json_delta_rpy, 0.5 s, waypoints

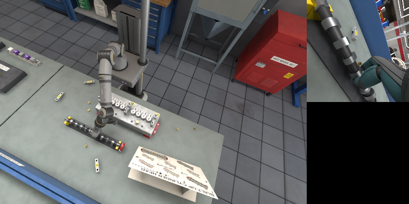R 627 159 35, 0 -34 -94, 100 0 0, 0, tips 14 31 103, 14 44 104, 6 37 58. Base. Camera 757 521 990, -47 -11 -87, -41 91 10

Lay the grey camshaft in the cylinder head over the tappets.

{"arm": {"position": {"x": -16.2, "y": 12.5, "z": 67.1}, "rotation": {"roll": 0.3, "pitch": -0.2, "yaw": 0.4}, "thumb": {"thumb_x": 1.9, "thumb_y": 26.9, "thumb_z": -14.0}, "index": {"index_x": 6.0, "index_y": -26.6, "index_z": -16.1}, "middle": {"middle_x": 0.0, "middle_y": 0.0, "middle_z": -3.9}}, "base": {"forward": -0.1, "left": 0.1, "turn_left": 0.0}}
